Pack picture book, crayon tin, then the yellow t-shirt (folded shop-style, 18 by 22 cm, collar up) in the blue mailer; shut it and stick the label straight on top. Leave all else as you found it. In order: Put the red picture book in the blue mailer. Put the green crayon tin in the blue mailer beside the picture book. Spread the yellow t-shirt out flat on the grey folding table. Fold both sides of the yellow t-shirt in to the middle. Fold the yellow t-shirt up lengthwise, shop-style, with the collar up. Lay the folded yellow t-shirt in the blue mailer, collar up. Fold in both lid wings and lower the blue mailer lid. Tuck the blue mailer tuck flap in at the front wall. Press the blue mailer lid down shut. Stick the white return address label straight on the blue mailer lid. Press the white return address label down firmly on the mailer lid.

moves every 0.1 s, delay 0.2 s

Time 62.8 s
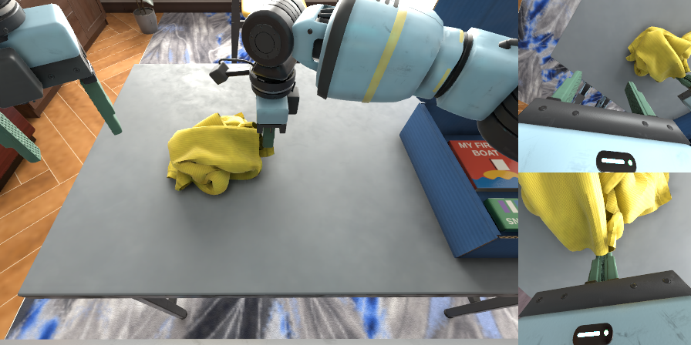C554 R504600338497600500500500600003e573545300 L446562304500600500587500549079e377527274 E500554

R496458498500500507500e506480498
R495459498500501508500
R494459498501504511500
R492459498502505513500
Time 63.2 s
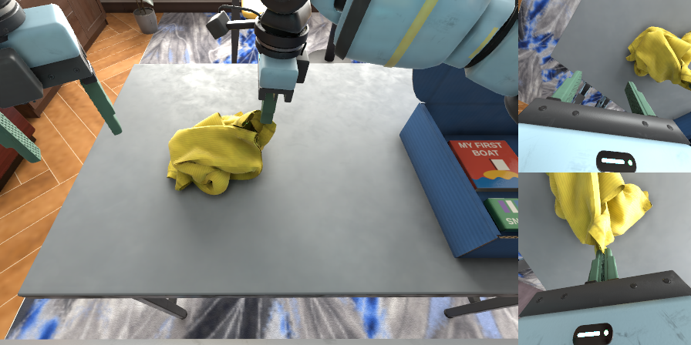C554 R502582337487599501500499600003e576538300 L446562304500600500587500549079e377527274 E500554

R491459498502506514500
R490458498501506514500
R490458497501506514500e509489496 Le500500500
R490459497502506514500e509489496
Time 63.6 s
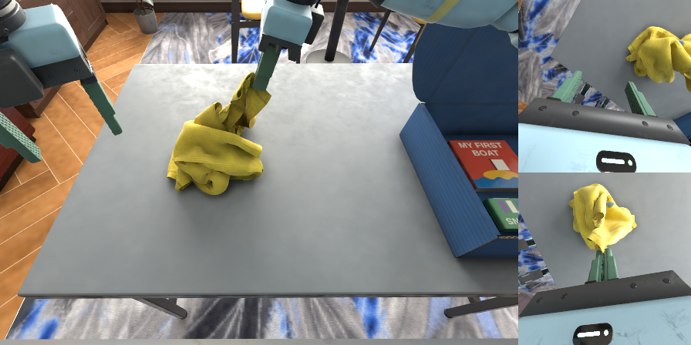C554 R499564337470595505507498600003e580534298 L446562304500600500587500549079e377527274 E500554

R490459497502506514500e508490496
R490458497502506514500
R491457497502506514500
R492458497502506514500
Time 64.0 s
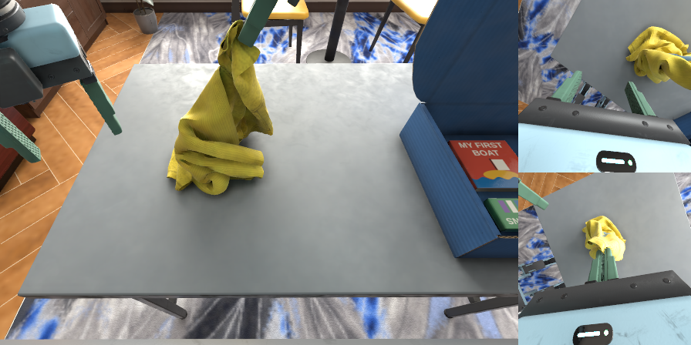C554 R495546336451587510517498599003e584529297 L446562304500600500587500549079e377527274 E500554

R494457498503506513500
R495458499504507512500e505486495
R495457499504508512500
R495457499505508511500
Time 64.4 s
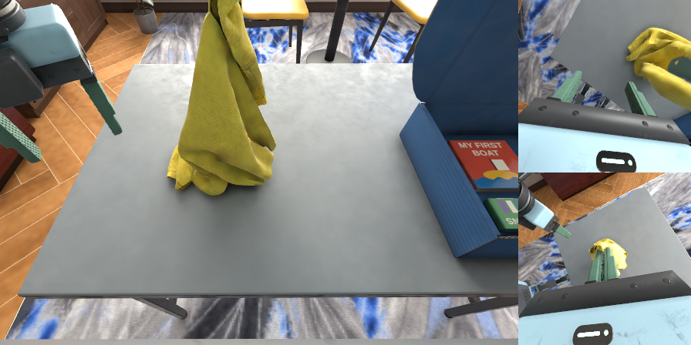C554 R491527334436575518526499596003e585526295 L446562304500600500587500549079e377527274 E500554

R496457499505507511500
R496456499505507511500
R497457499505508511500
R497456499506508511500e501483493
